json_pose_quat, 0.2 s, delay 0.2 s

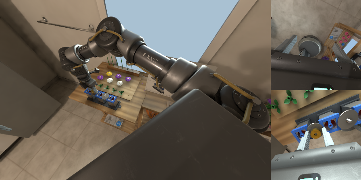R 592 -1 119, -1 0 -100, -89 -46 1, 37. L 481 441 202, 0 0 -100, 68 -74 0, 110. Base. Head -34 54. Camera 111 -41 643, 49 -33 -81, -56 -83 0
{"right": {"position": [0.592, -0.001, 0.119], "rotation": [0.002, 0.853, -0.522, -0.002], "gripper": 0.037}, "left": {"position": [0.481, 0.441, 0.202], "rotation": [0.001, -0.932, -0.362, -0.002], "gripper": 0.110}, "base": [0.000, 0.000, 0.000], "head": [-0.589, 0.940]}

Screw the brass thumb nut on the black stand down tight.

{"right": {"position": [0.592, 0.000, 0.119], "rotation": [-0.002, 0.996, -0.085, 0.000]}}
